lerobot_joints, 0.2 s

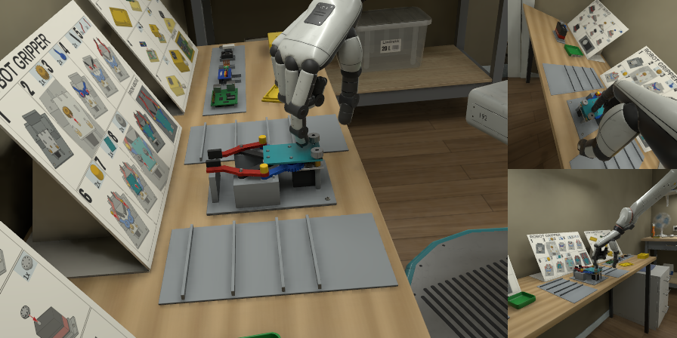R joints 9 -1 128 34 30 -70, 560 6 883, 0 0 -100, 94 34 0, 49, tips 21 18 176, 22 115 178, 9 62 105, -14 57 94, -30 55 84. Torso joints 411. Camera 914 695 1255, -28 -82 -50, -93 36 -9
{"j1.pos": 8.9, "j2.pos": -1.3, "j3.pos": 127.7, "j4.pos": 33.9, "j5.pos": 29.9, "j6.pos": -69.7, "grip.pos": 36, "thumb_x.pos": 21.5, "thumb_y.pos": 18.1, "thumb_z.pos": 176.3, "index_x.pos": 21.5, "index_y.pos": 114.8, "index_z.pos": 177.8, "middle_x.pos": 8.9, "middle_y.pos": 61.6, "middle_z.pos": 105.1, "ring_x.pos": -13.9, "ring_y.pos": 57.1, "ring_z.pos": 93.9, "little_x.pos": -30.2, "little_y.pos": 55.4, "little_z.pos": 84.4, "t1.pos": 410.9}

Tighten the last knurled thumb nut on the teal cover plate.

{"j1.pos": 9.0, "j2.pos": -1.8, "j3.pos": 128.3, "j4.pos": 34.1, "j5.pos": 29.9, "j6.pos": -70.1, "grip.pos": 36, "thumb_x.pos": 22.2, "thumb_y.pos": 17.3, "thumb_z.pos": 176.3, "index_x.pos": 21.4, "index_y.pos": 114.9, "index_z.pos": 177.7, "middle_x.pos": 8.7, "middle_y.pos": 61.7, "middle_z.pos": 104.8, "ring_x.pos": -13.9, "ring_y.pos": 57.0, "ring_z.pos": 93.3, "little_x.pos": -29.9, "little_y.pos": 55.3, "little_z.pos": 84.4, "t1.pos": 410.9}
